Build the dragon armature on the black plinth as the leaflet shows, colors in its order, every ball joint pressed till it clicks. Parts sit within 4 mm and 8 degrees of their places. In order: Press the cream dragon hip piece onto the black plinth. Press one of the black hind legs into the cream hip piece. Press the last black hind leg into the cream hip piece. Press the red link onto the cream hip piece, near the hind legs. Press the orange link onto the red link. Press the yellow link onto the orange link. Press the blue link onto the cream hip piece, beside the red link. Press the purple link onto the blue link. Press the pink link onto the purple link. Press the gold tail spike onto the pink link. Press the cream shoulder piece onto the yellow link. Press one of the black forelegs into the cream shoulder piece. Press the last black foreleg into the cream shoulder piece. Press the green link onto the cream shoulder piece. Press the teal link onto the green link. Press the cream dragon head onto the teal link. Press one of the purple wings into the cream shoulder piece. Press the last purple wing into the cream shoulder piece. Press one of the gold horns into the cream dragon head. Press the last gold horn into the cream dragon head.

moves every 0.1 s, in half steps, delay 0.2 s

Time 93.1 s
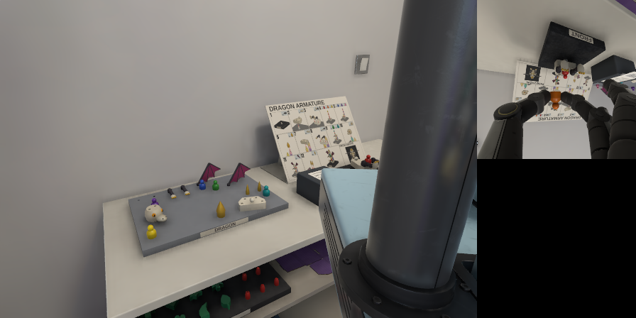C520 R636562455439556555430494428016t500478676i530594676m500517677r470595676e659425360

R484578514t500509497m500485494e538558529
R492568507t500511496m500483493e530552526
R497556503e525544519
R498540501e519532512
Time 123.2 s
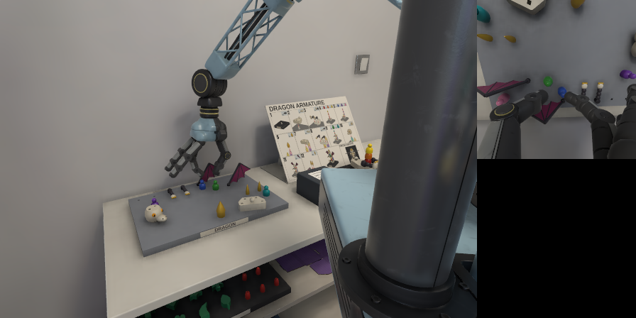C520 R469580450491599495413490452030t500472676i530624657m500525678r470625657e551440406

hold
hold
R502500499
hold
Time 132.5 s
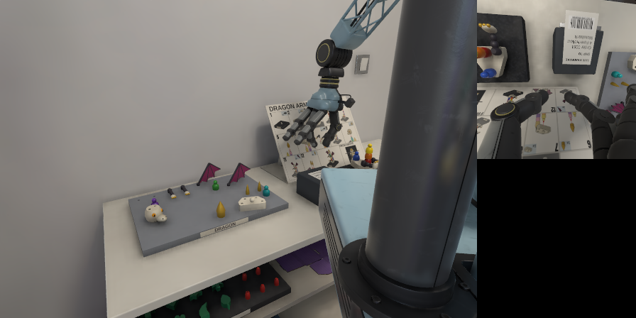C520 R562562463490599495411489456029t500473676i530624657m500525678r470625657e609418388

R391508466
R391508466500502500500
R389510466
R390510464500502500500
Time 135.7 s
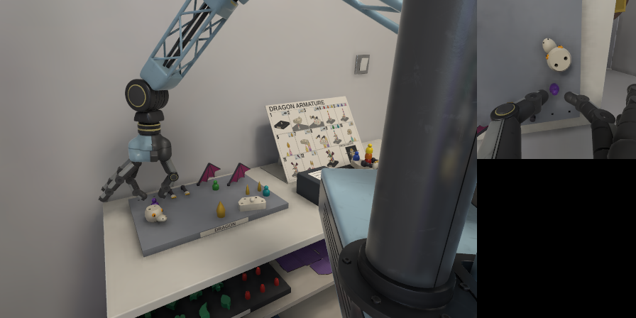C520 R434585420490599496407490465029t500473676i530624657m500525678r470624657e524442393

R500518500t500505500
R500510500t500505500m500496500
R500504500t500505500m500496500
R502502499t500505500m500496500
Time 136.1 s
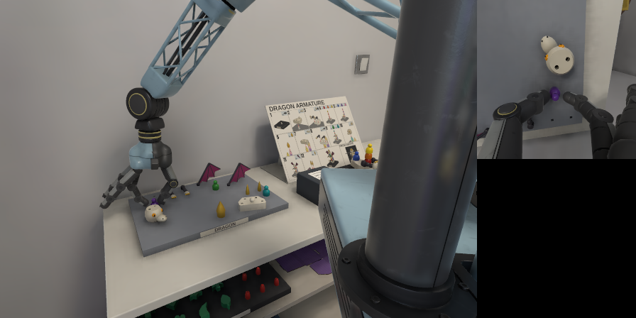C520 R433589420490599496407490465021t500477676i530624657m500521678r470624657e523444394

Rt500505500m500496500
Rt500502499m500497499
Rt500504498i500497503m500492497r500496503
R500498500i500494505r500494505
R500494500t500505498i500493506m500492497r500493506
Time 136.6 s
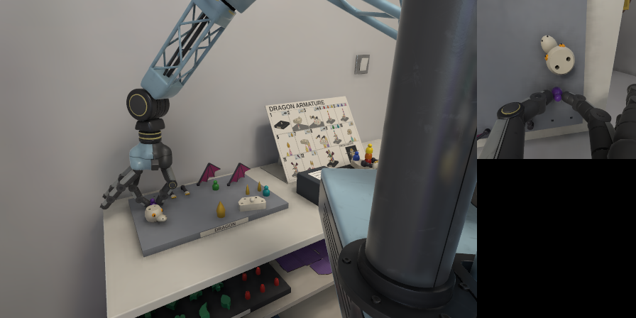C520 R434589420490599497407490465015t500481676i530624657m500519678r470624657e523444394

Rr500494505
R500496500i500496503m500493498r500495504
hold
hold
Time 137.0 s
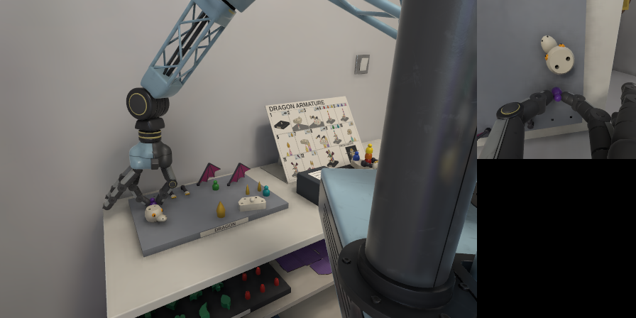C520 R434588420490599497407490465013t500482676i530618663m500518677r470616664e523444394

R509486501i500498501r500498501
R521474505
R549464515
R576466525
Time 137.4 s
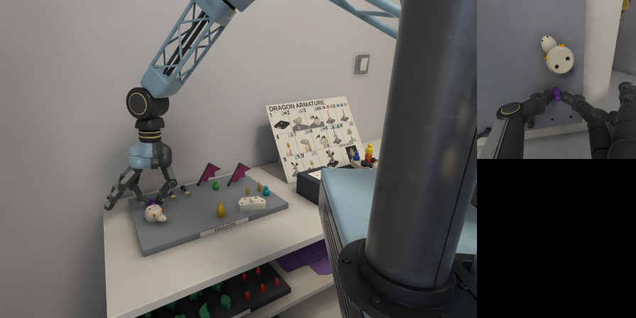C520 R434587420490599497407490465013t500481676i530614665m500518678r470613666e525442393

R600470531
R608472532
R614476535
R614478537
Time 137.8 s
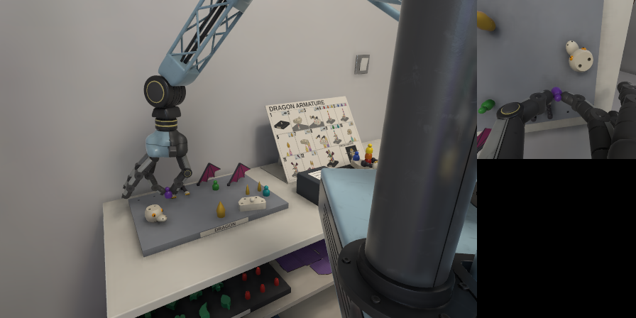C520 R450580425490599497407490465013t500481676i530614665m500518678r470613666e538433394

R614480535497502499500
R613478533
R614480535
R614482537
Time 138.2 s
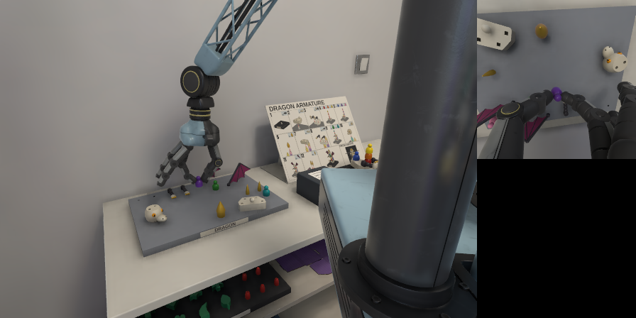C520 R473576433490599496407489466013t500481676i530614665m500518678r470613666e555426395

R614484537500502500500
R614484535
R614484535
R614484535
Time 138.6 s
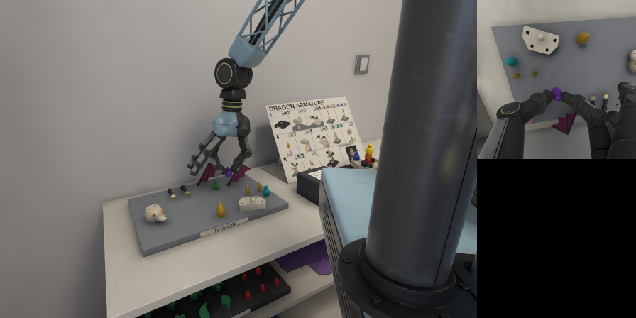C520 R495572441489599497406489466013t500481676i530614665m500518678r470613666e571421394

R614486535
R614488535499502498500
R614488535
R614488535
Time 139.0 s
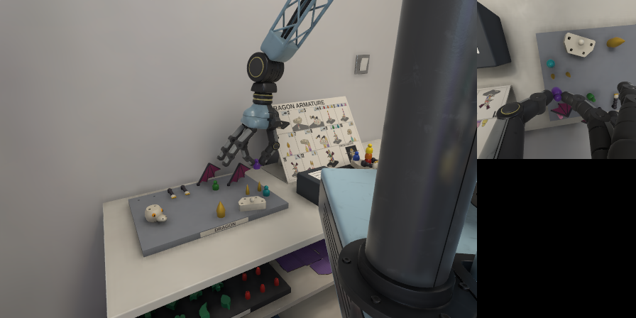C520 R518569448489599497406489467013t500481676i530614665m500518678r470613666e586419392

R616488536
R616488536
R614490535500502500500
R614490535
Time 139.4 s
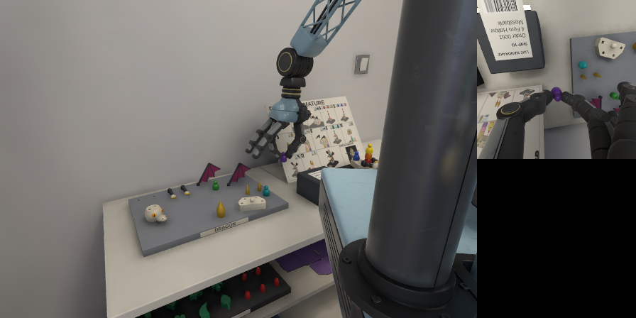C520 R541567456490599497406489467013t500481676i530614665m500518678r470613666e599418390

R614492535
R614492535
R614492535499502498500
R614494535
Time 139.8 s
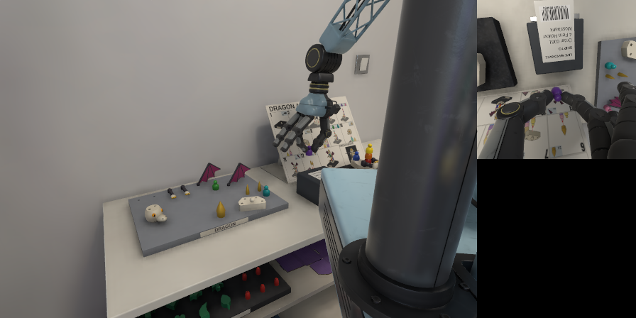C520 R564565463489599497406489468013t500481676i530614665m500518678r470613666e612419388

R614496537
R614500535
R608502532
R597506530
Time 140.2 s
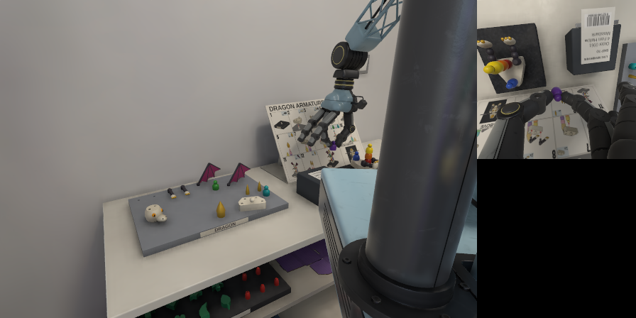C520 R587564471490599496406489469013t500481676i530614665m500518678r470613666e623423388

R574512523
R548516515
R523512505
hold
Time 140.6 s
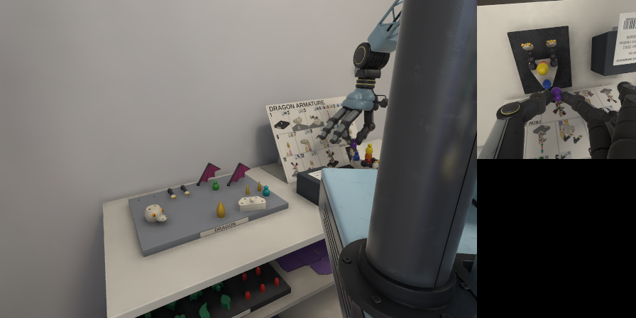C520 R604565477490599496406489469013t500481676i530614665m500518678r470613666e630427389

hold
hold
hold
R503508501503500501500r500501500
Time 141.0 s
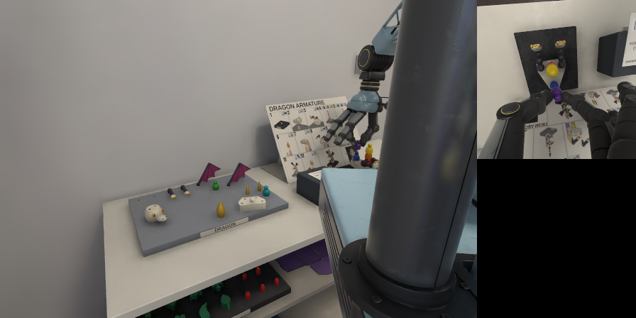C520 R606566477490599497406489469013t500481676i530614665m500518678r470613666e630427389

R503514503504500505500i500501500r500502499
R504520501i500502499
R503520501r500501499
R500520500i500501499
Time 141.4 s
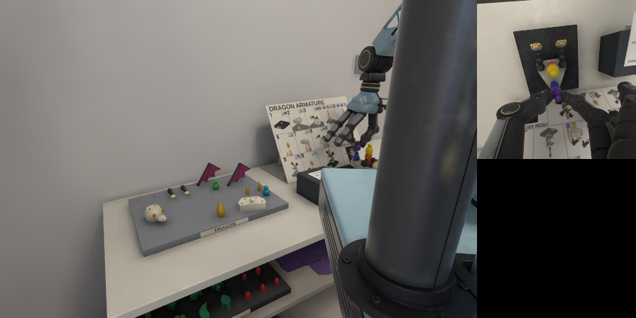C520 R606568477488599498406488468013t500481676i530615665m500518678r470614665e632429389

R500518500r500501499
R499520498
R499522498502500499500t500504499r500501499
R500526500
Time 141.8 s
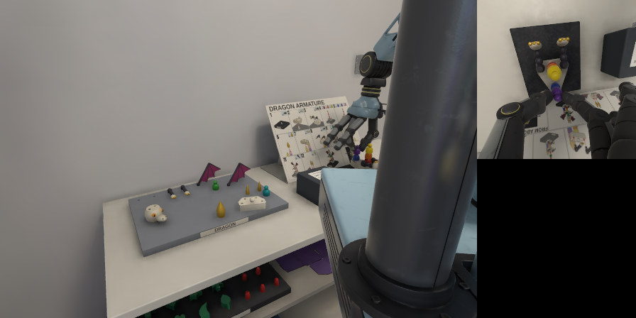C520 R606572477488599498406488468011t500483675i530616664m500517677r470615665e633430391

R500530500
hold
hold
R497526499
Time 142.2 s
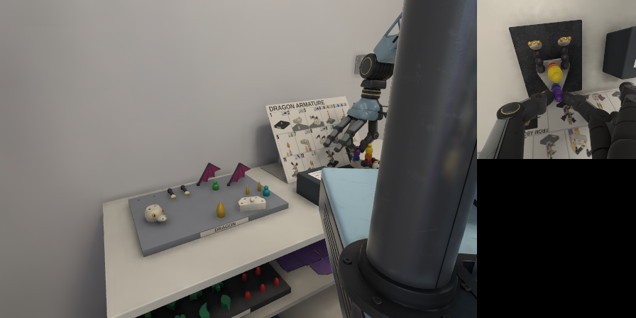C520 R607573478488599499406488468012t500484674i530616664m500519676r470616664e633431391

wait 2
R497516499
R497508499t500502500m500494500
R497506499t500501500m500498500
R497504499t500500499m500500499
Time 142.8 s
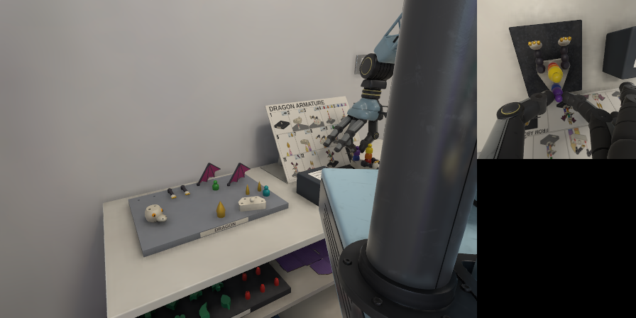C520 R606573478488599499406488468012t500483674i530616664m500519677r470616664e633431391

R497504499t500499500m500501500
R497498499m500501500
R497484499t500499500m500502500
R497468499t500499500m500502500
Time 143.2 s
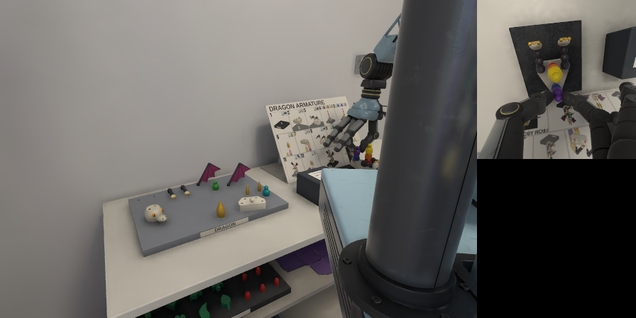C520 R606572477488599499406488468014t500482674i530616664m500520676r470616664e633430391

R487446494t500496500m500504500
R472434486t500492501i500504497m500504501r500504497
R441440476t500492501i500506495r500506495
R411458469i500507495m500502501r500507495
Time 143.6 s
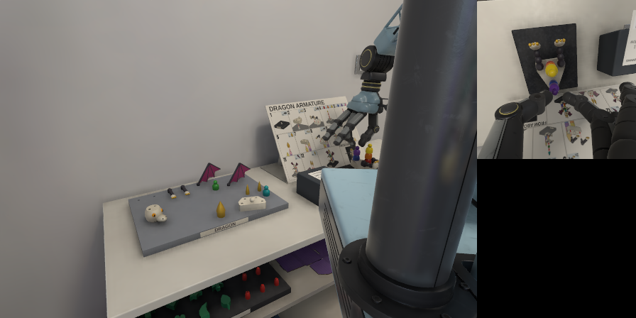C520 R604563476488599499406488468021t500478675i530617663m500523677r470617663e630425386

R394476469i500505496m500501501r500505496
R391488472
R390496476497498499500i500501499r500501499
R388502482
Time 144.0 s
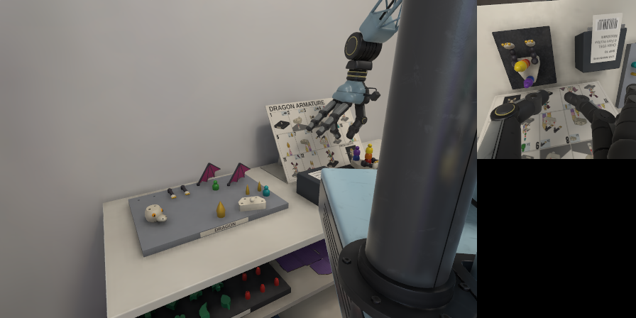C520 R585557470488599499406489468029t500473675i530624657m500525678r470624658e621418383

R385506487t500499500
R389508490
R387510492498498501500
R387514497
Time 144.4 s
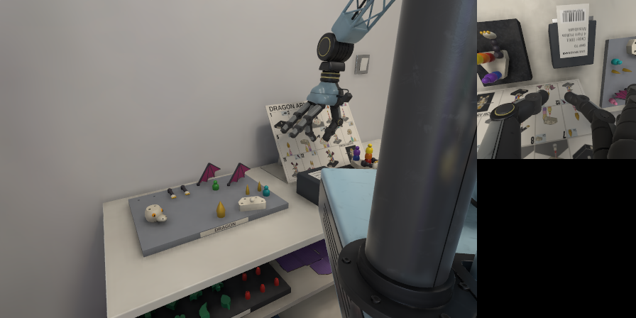C520 R562558466489599498406489468029t500473675i530624657m500525678r470624657e609417386

R388518500500498500500
R389520502
R389522504500498500500
R389524509
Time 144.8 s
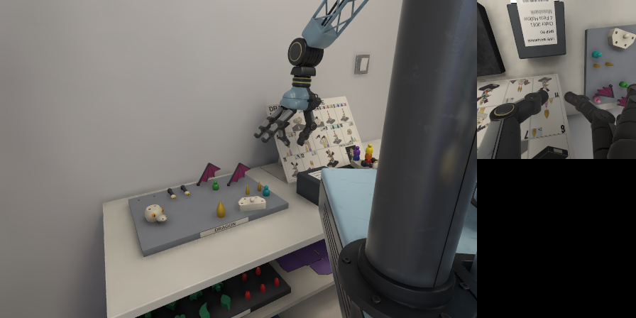C520 R540561466490599497406489467029t500472675i530624657m500525678r470624657e598420393

R392528512
R393530514
R393536516500498500500
R396540519
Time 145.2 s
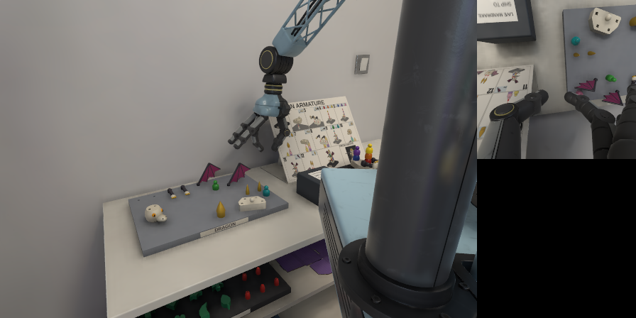C520 R518567467490599497406489466029t500472675i530624657m500525678r470624657e584427401

R409548519
R426550517
R451546512
R473536507
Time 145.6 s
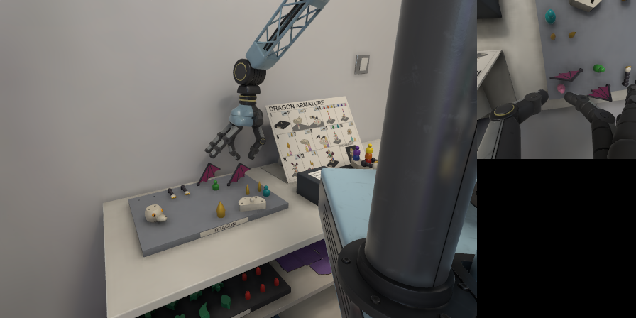C520 R499576471490599496407489466029t500472675i530624657m500525678r470624657e572438409

R492520503
hold
R500500500
hold
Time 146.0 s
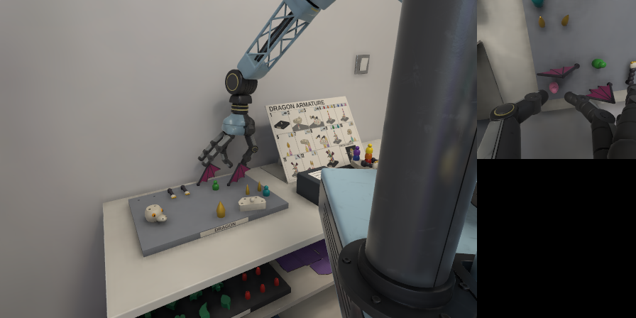C520 R495581472490599496407489466029t500472675i530624657m500525678r470624657e568441411

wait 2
R502512499
R502524499
R502532499
R500528500t500501500m500499500
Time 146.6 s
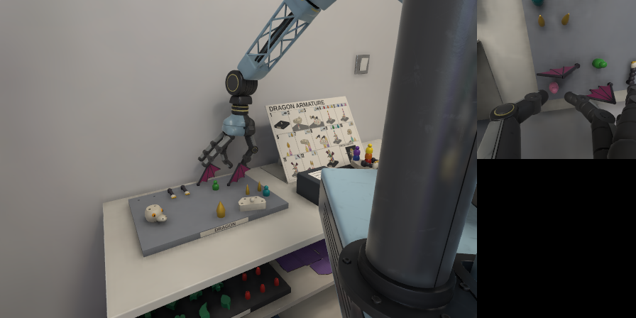C520 R495583471490599496407489465029t500472675i530624657m500525678r470624657e568443412

R500522500t500504500m500495500
R500518500
R500512500t500504500m500495500
Rt500504500m500495500
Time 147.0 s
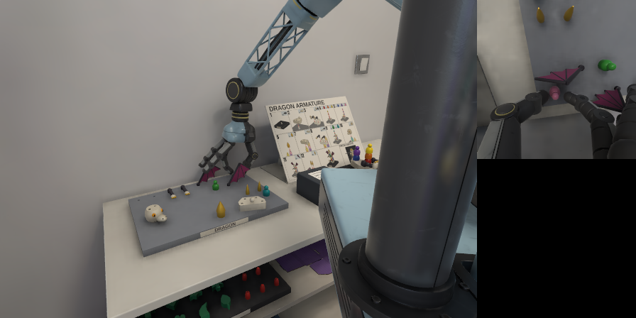C520 R495588472490599496407489466023t500475675i530624657m500522678r470624657e567445413

Rt500504500m500495500
R502500499t500504500m500495500
Rt500501500m500499500
Rt500503499i500498501m500493497r500498502
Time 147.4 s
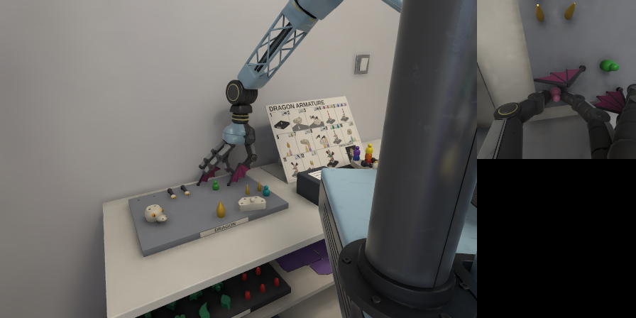C520 R495589471490599496407489466015t500479676i530624657m500517678r470624657e567446413

R500496500i500495504m500492497r500494505
R500490500t500505498i500494505m500492497r500493505
R500476500r500494504
R504464499i500495504m500494498r500495504
R521444493i500495504
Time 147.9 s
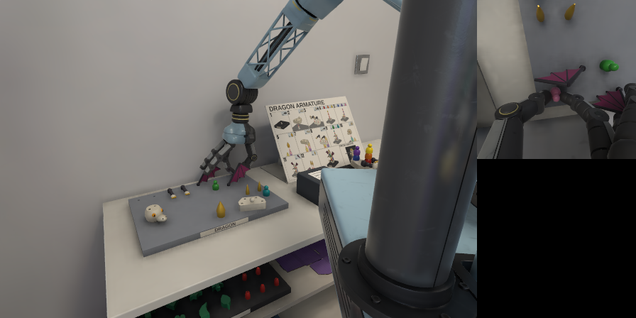C520 R495587472490599496407489466013t500479675i530619661m500515677r470618662e568444413

R545432489t500504499
R574432483
R597444479
R609456479
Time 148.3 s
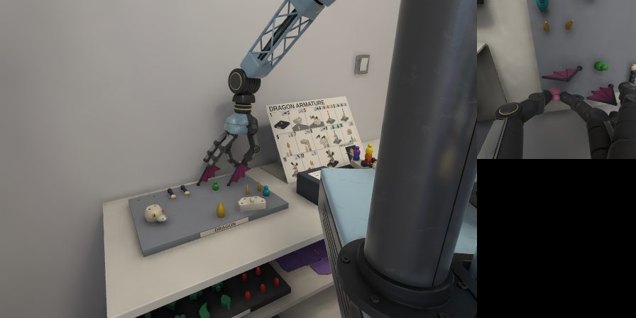C520 R501576470490599497407489466013t500479675i530614665m500515678r470614665e575435407

R614462482
R615468484497502499500
R614470488
R616474492
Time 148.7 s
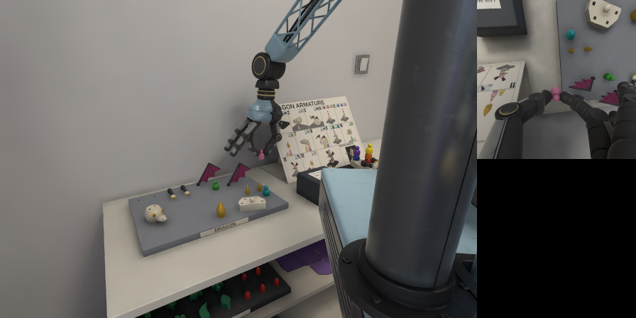C520 R523567466490599497407489465013t500479676i530614666m500515678r470614665e589425399

R619476495500502500500
R620480497
R618480499
R616482506
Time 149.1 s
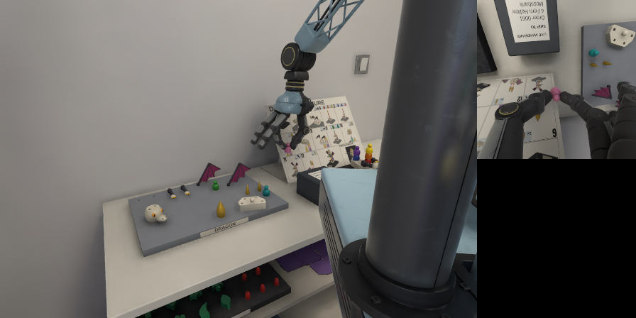C520 R546562465490599497406489467013t500479676i530614666m500515678r470614665e603419391

R618484510497502499500
R618488512
R618490517
R617494521500502500500
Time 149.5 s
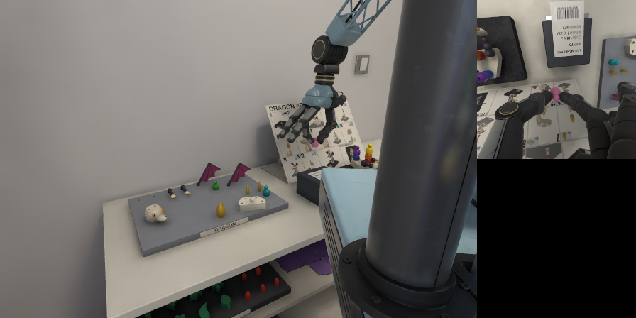C520 R570559467490599497406489468013t500479676i530614666m500515678r470614665e614418386

R615498526
R608504531
R595510531
R569518527
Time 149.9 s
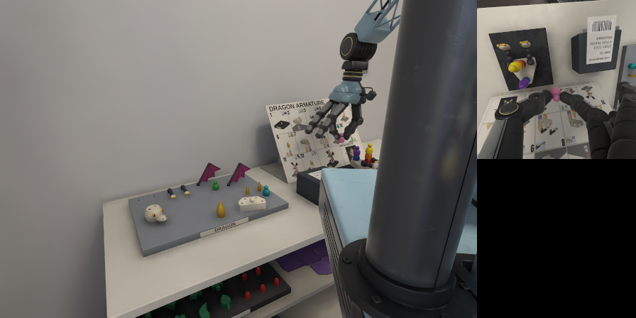C520 R593558472489599497406489468013t500479676i530614666m500515678r470614665e625421384

R543520519501502497500
R516514509
hold
hold
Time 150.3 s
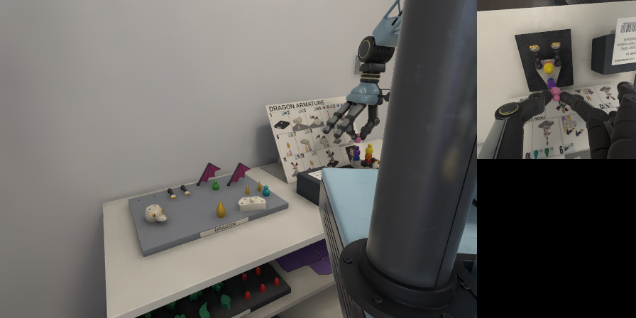C520 R606561477490599497406489469013t500479676i530614666m500515678r470614665e630425387

hold
hold
R500508500t500505498m500495498
R500516500i500501499r500501499
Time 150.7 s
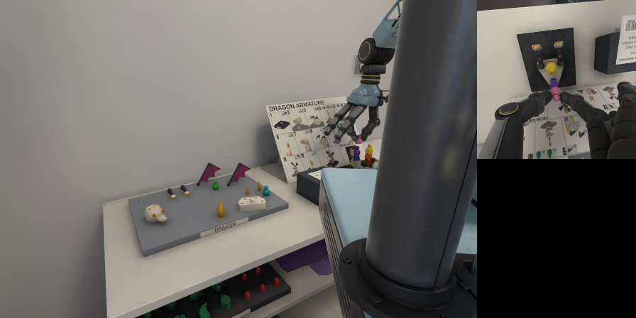C520 R606561477490599497405490469013t500479676i530614666m500515678r470614665e629425387

R500522500i500502499
R500520500i500502498m500494498
R500518500r500501499
R500518500i500501499r500501499
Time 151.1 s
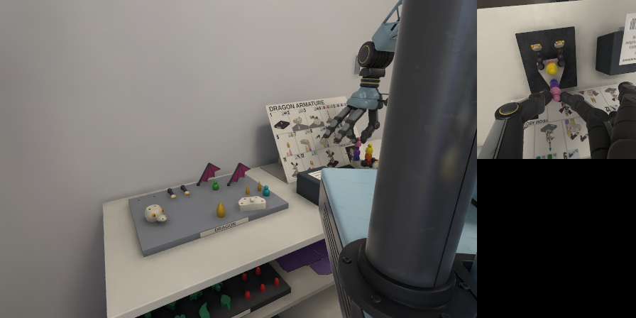C520 R606565477490599497405490469013t500480675i530615665m500516678r470615665e630426388

R500520500
R500522500
R500528500
R500530500
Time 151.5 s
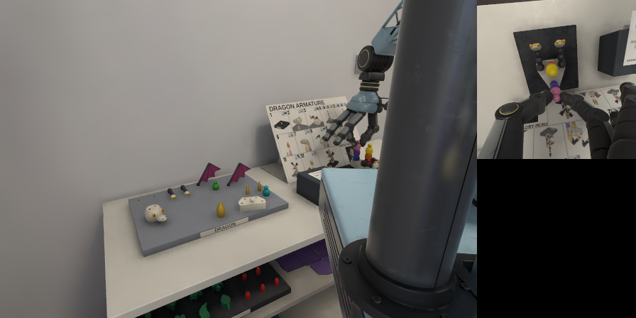C520 R606567477490599497405490469011t500482674i530617664m500516677r470616664e630428390

R499528498
R499528498
hold
hold
R499518498
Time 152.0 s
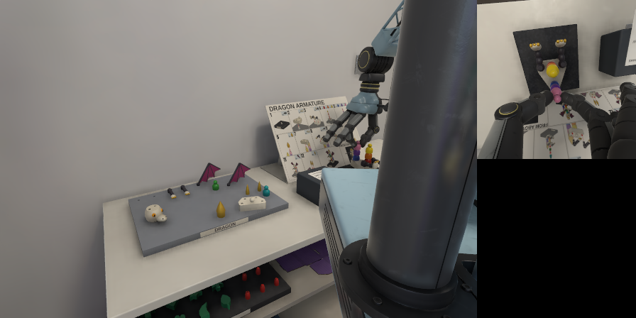C520 R606568477490599498405490469011t500482673i530617664m500517676r470616664e630428390

R499508498t500501501m500494500
R500506500t500501500m500498500
R500504500t500500499m500501500
R500504500t500500499
R497498499t500499500m500501500
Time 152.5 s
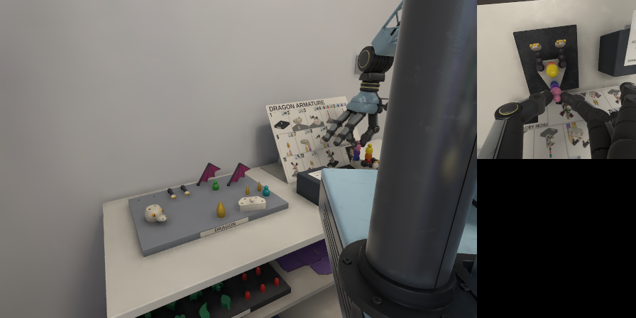C520 R606567477490599497405490469013t500481673i530617664m500517676r470616664e630428390

R497484499t500498500m500501500
R497468497m500502500
R480458479t500495500i500501499m500506500r500501499
R458458457500502500500t500492502i500504497m500509501r500505497
R433474434t500491502i500506495m500508501r500507495
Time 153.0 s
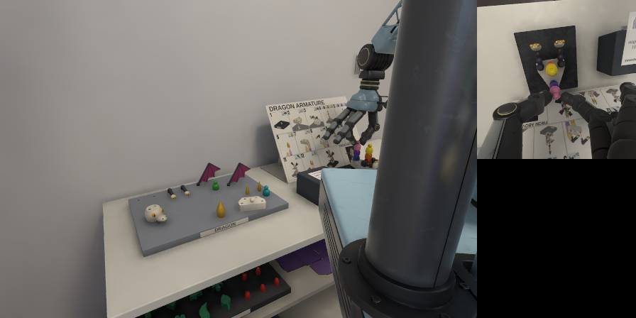C520 R605563477490599497405490469016t500479673i530617664m500519676r470616664e629424387

R419490424500502500500i500506495m500506501r500505496
R409504421500502500500t500496501r500503497
R406508423r500504496
R402510426498502501500i500502499
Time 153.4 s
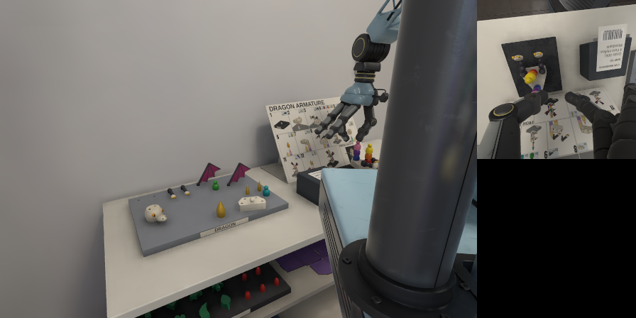C520 R592559463490600498405490471033t500471675i530623659m500527677r470621660e621415379

R403512428498504501500t500499500
R402512430r500503497
R401514433500504500500
R400514437i500501499
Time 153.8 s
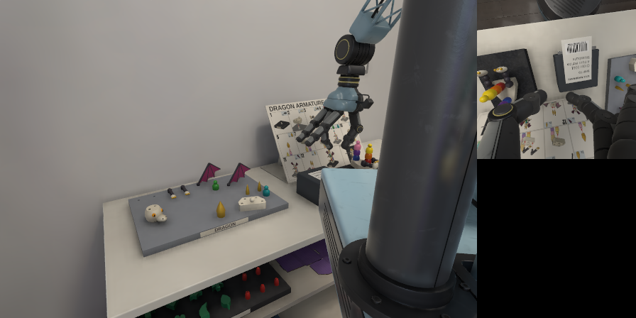C520 R573561448491600498404491473035t500470676i530624657m500528678r470621660e610409375

R398516438499502498500r500503497
R397516440499502498500
R393516442500504500500i500502498r500503497
R394518443r500503497
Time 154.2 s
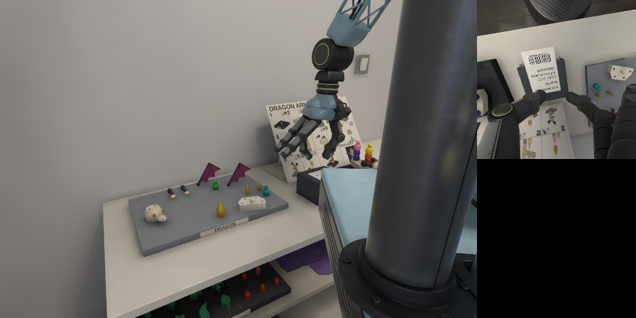C520 R553564435492600498404492475036t500469676i530623658m500528678r470620662e597406374

R395518447500504500500r500503497
R392520450r500503497
R388520452500502500500r500503497
R389520454498502501500
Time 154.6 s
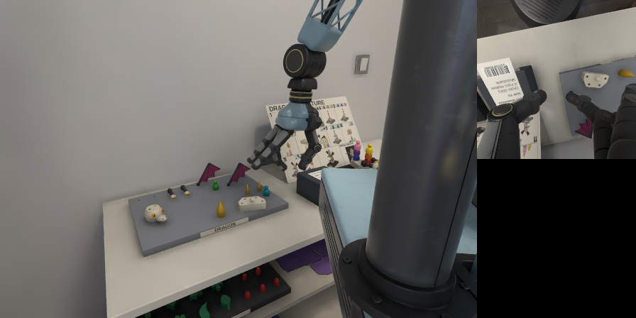C520 R532568423493600499403493478036t500469676i530623659m500528678r470617663e583406375

R390520456500504500500r500505496
R389520460
R388522463r500506495
R394522469500502500500r500505496
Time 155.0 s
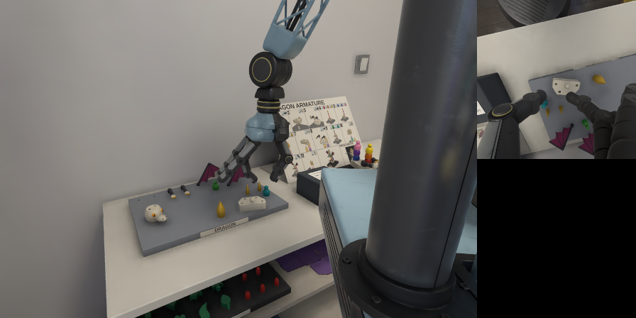C520 R510572414493600499402493480036t500469676i530623659m500528678r470617663e567409377

R402520474r500504496
R426518481r500503497
R449514488
R475508496
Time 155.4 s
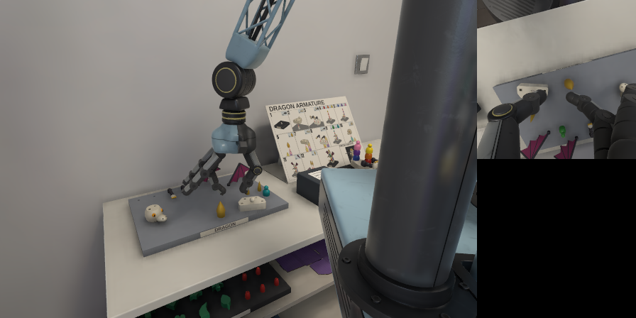C520 R489576407494600499402494481036t500469676i530623659m500528678r470623659e552414379

hold
hold
hold
hold
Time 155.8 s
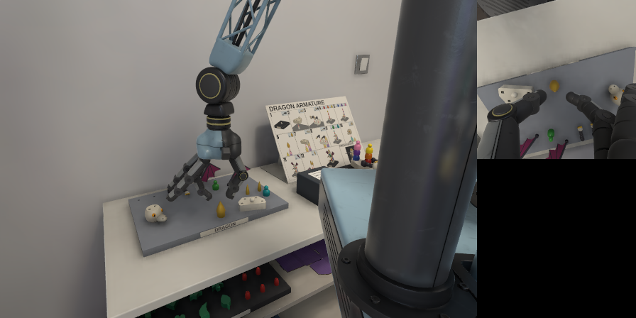C520 R484578406494600499402493481036t500469676i530623659m500528678r470624657e550415379

hold
R502514499
R503530497
R503540497
